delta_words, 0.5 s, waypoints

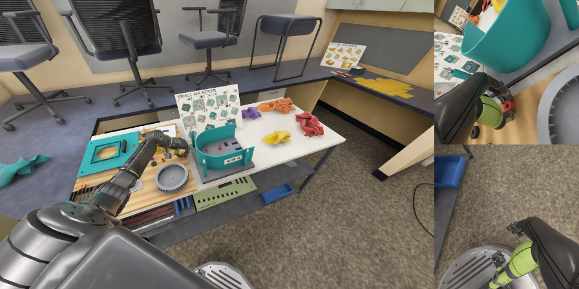R 287 926 -85, -56 69 45, 82 53 21, 96, tips 15 -12 123, 21 106 124, 4 106 125, -13 107 122, -28 104 102. L -197 634 567, -9 98 15, -86 0 -52, 14, tips 16 -32 124, 23 -59 125, 6 -63 125, -10 -40 63, -21 -40 57. Base. Head 25 44. Camera 1426, 0 70 72, 100 0 0

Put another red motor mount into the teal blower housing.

R right 0 tipaway 0t500500500i500500500m500500500r500500500l500500500 L right 1 up 67 away 1 close 14t499490497i500503499m500508497r500500495l500499497 B500500500
